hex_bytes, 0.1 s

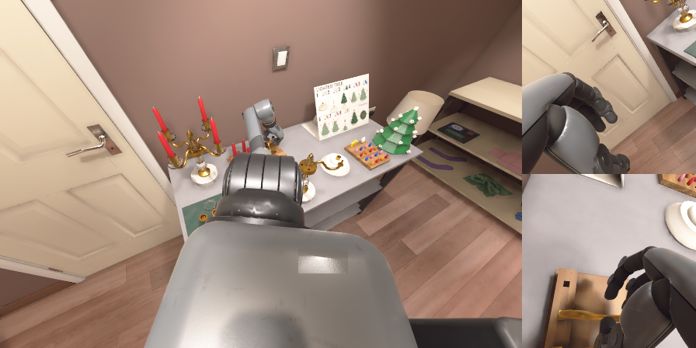R 53 606 736, -32 94 12, 95 31 7, 10, tips 17 28 107, 26 65 109, 6 44 74, -13 40 66. L -467 278 -130, -2 100 1, 39 2 -92, 39, tips 17 -19 124, 26 -75 125, 6 -75 125, -13 -40 67. Base. Head -84 50. Camera 689, 0 77 64, 100 0 0

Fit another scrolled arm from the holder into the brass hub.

82480D86A800800800E5080080080080080080080080080080080080080080080080080080096B800800800800800800800800800800800800800800800800800
